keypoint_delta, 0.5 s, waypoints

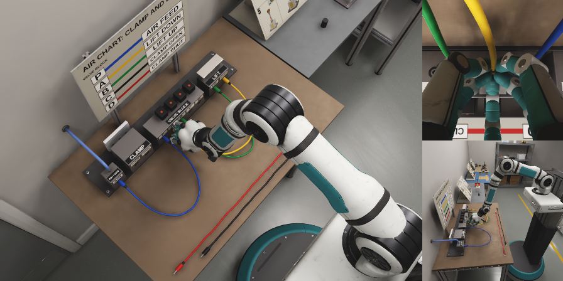R -104 1359 584, -49 75 44, -84 -53 -4, 8, tips 0 -14 146, 14 -3 146, 6 8 144, -7 10 145, -8 -3 143. Base. Camera 2264, 0 93 38, 100 0 0

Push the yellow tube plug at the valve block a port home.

R489499509494495499508504500t500512493i482504489m492490492r509487490l511504493 B500500500
